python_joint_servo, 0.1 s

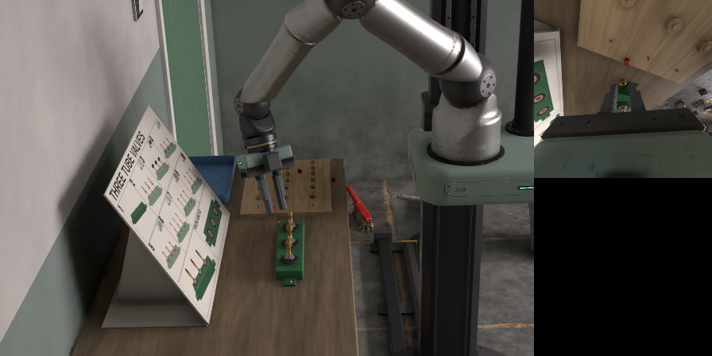R joints 50 47 -46 117 63 62 13, 141 -410 42, 33 19 -93, -50 87 0, 20. Torso joints 521. Base. Camera 1824 -294 893, -90 -7 -42, -5 100 -6
arm.servo_j([0.865, 0.828, -0.803, 2.039, 1.094, 1.075, 0.233])
arm.gripper.move(0.020)
torso.move(0.521)
base.move(0.000, 0.000, 0.000)

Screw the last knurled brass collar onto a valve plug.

arm.servo_j([0.866, 0.829, -0.802, 2.037, 1.093, 1.076, 0.234])
